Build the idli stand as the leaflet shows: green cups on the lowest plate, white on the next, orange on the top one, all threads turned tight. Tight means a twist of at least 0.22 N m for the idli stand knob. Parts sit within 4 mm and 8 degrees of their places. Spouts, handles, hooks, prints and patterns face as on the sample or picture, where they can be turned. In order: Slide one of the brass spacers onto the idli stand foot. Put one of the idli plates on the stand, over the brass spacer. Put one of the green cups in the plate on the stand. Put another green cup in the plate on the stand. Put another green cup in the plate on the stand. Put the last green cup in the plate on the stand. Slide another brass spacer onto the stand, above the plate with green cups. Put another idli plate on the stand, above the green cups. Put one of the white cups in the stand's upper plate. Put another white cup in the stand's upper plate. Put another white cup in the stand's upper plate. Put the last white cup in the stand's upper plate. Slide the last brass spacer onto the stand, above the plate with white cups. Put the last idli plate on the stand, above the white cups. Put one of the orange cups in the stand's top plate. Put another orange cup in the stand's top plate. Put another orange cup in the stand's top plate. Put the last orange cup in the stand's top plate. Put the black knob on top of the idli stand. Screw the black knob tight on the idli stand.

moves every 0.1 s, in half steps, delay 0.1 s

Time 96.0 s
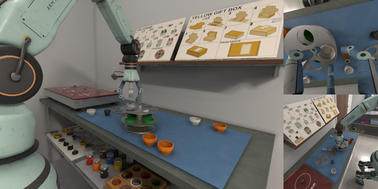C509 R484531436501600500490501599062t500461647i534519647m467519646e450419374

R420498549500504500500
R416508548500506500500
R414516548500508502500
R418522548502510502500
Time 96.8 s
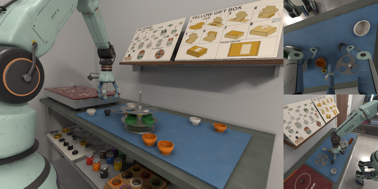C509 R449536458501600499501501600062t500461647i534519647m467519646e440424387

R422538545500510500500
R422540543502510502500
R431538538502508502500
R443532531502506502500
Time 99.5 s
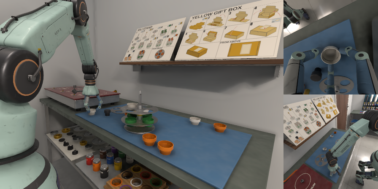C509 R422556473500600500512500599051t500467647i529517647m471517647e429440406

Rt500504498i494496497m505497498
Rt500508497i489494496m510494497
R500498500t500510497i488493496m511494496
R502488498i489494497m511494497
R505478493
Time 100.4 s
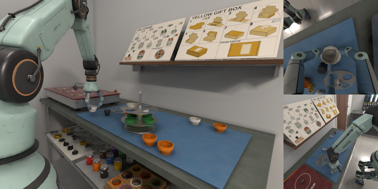C509 R427549469500600500513500599049t500468646i528516646m472516646e431434400

R564458430498508500500
R564462430498508500500
R564464428498508500500
R566464426498508500500
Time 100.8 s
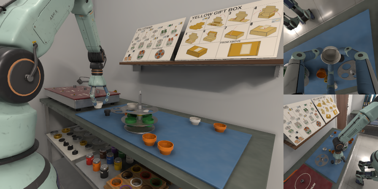C509 R440539454499600501518499598049t500468646i528516646m472516646e437423386

R566466428498508498500
R568468428498508498500
R566468426498508500500
R566468428500508500500
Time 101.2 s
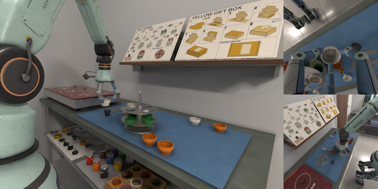C509 R454532437499600501524500597049t500468646i528516646m472516646e440415371

R568468428500508498500
R570472429498508498500
R575480435498506500500
R579488445498506500500
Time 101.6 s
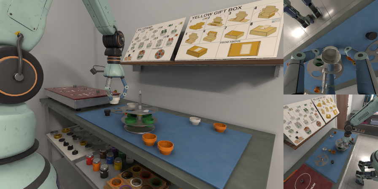C509 R468525421499600501530499595049t500468646i528516646m472516646e440410358

R573506467498506498500
R561522490
R543526506
R523522510
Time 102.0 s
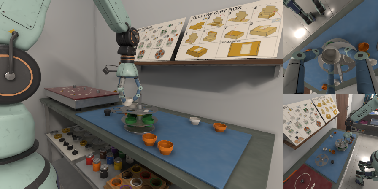C509 R484526413499600501534500594049t500468646i528516646m472516646e444411358

R509512507
hold
hold
hold
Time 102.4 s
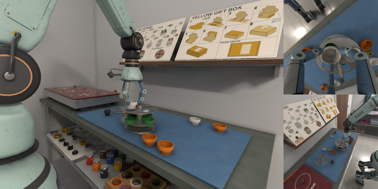C509 R487529414500600500533500594049t500468646i528516646m472516646e446412361

R500506500502500498500
R500514500
R500524500
R500530500
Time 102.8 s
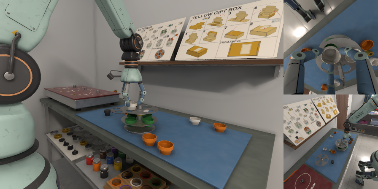C509 R487531414501600501533499594049t500468646i528516646m472516646e446412361

R500526500
R500516500
R500508500
hold
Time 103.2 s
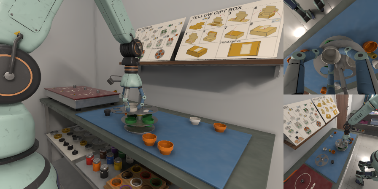C509 R487536414501600501533499594049t500468646i528516646m472516646e448414363

hold
Rt500506498i492495497m508495497
R500498500t500502499i497498499m503498499
Rt500499500i501501500m499501500
R500496500t500497500i503502500m497502500
R500488500t500496500i504502500m496502500
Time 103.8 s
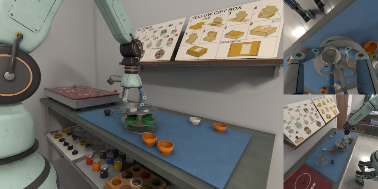C509 R487536414501600501533499594052t500466646i529517647m470517646e449414364

R500476500
R500454502t500498500i503501500
R501434506t500499500m499501500
R503418514t500499500
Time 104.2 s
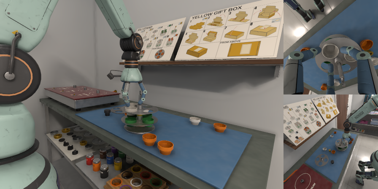C509 R487528415501600501533499594059t500463646i533519647m467519646e446412361

R508412525502502500500
R514432545504504504500
R520462564507504505500
R527498580511506507500
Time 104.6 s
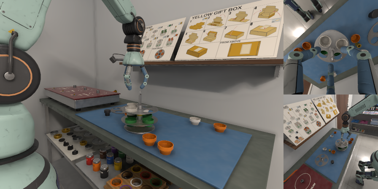C509 R489512422500600504535497594060t500462646i533519647m467519646e443410357

R528528586513508509500
R528546586513510509500
R527554582515510509500
R527560582515510509500
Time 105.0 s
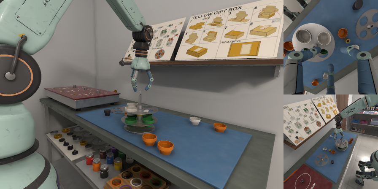C509 R496518441494599512541491591061t500462646i533519647m467519646e452417369

R527562580515510509500
R525564580515508509500
R525564576515508509500
R525566576513510509500
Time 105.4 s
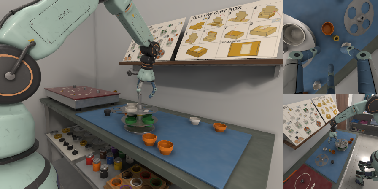C509 R501531459488597523548486587061t500462646i533519647m467519646e462429382

R525564574513510509500
R522562568511508507500
R521554556508504503500
R514538541506502501500
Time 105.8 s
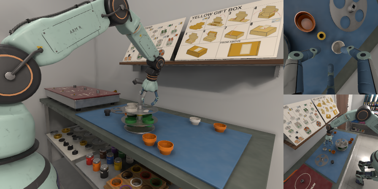C509 R506544474483594530554483582061t500462646i533519647m467519646e470444392

R508524523
R503512510
hold
R500500500
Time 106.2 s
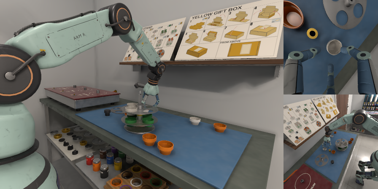C509 R508548479483593532554481582061t500462646i533519647m467519646e472452397

hold
Rt500505500i495497500m505497500
R500502500t500511500i490494500m510494500
R500504500t500511500i490494500m510494500
R500508500t500511500i489494500m510494500
R500508500t500505500i495498500m504497500
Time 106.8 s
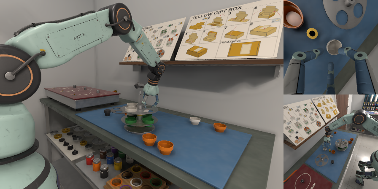C509 R508549479483593532554481582042t500471646i526514647m475515646e472452397

R500508500500500502500t500503499i495497498m505497498
R500508500t500504500i496498500m503498500
R500508500m503498500
R500510500t500503501m502499501
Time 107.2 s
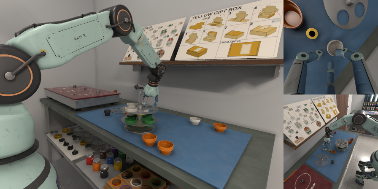C509 R508550479483593532555482582028t500478646i519511646m481511645e473453397

R500518500t500501500i497498499m502499500
R500524500t500505498i493496497m507496497
R500524500t500502499i498499499m502499499
R500518500t500499501i502501501m499501501
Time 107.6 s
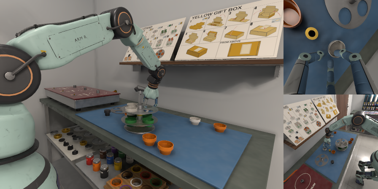C509 R508554479483593532555482582020t500482646i515509646m484509646e473455398

R500508500
hold
hold
Rt500505500i496498500m504498500
hold
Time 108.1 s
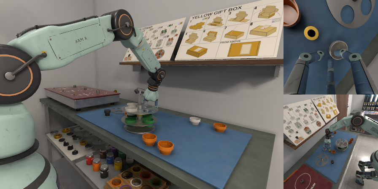C509 R508556479483593532555482582022t500481647i516509646m483510646e474456398

Rt500506500i496497500m504498500
Rt500505500i496497500m504497500
Rt500505500i496498500m504497500
Rt500505500i495498500m504497500
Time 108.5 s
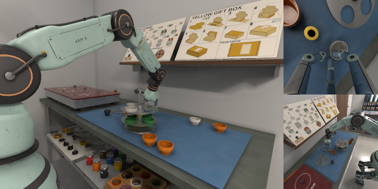C509 R508556479483593532555482582011t500488647i512507647m488507647e474456398

Rt500506500i495498500m505498500
Rt500500499i500500499m505498500
Rt500503499i497497498m503499499
Rt500506497i492494495m506497496
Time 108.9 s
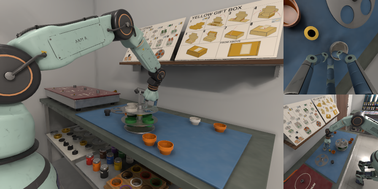C509 R508556479483593532555482582004t500491648i510507648m492504647e474456398

Rt500509496i487492493m508496494
hold
R500498500
R500490498i490493494
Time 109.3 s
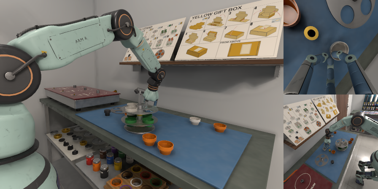C509 R508556479483593532555482582001t500493647i509506647m493503646e474456398

R502478496
R503458484498500498500
R501440468496500498500
R501432448494498499500
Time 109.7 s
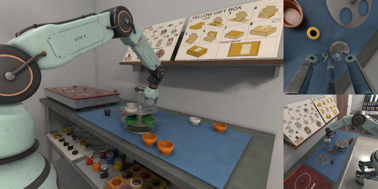C509 R508551477483593532555482582001t500493647i509506647m493503646e473452396

R504432433494496497500
R505434425493496495500
R503440421492498497500
R505444417492498497500
